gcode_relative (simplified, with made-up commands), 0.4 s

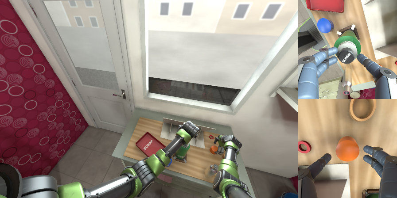R 575 -541 83, -1 0 -100, -99 16 1, 70, tips 0 -44 145, 12 43 147, -12 43 147. L 517 -239 252, -4 3 -100, 78 -62 -5, 42, tips 0 30 146, 12 -29 147, -12 -29 146. Base. Camera 119 3 1003, 75 6 -66, 8 -100 0

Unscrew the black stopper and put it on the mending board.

T1 G91 G1 X0.0 Y0.0 Z0.0 A0.0 B0.0 C0.0 S71.1
T2 G91 G1 X0.0 Y0.0 Z0.0 A0.0 B0.0 C0.0 S31.0
T2 M100 (thumb) 0.0 -5.9 -0.1
T2 M100 (index) 0.0 4.9 -0.1
T2 M100 (middle) 0.0 8.2 1.0
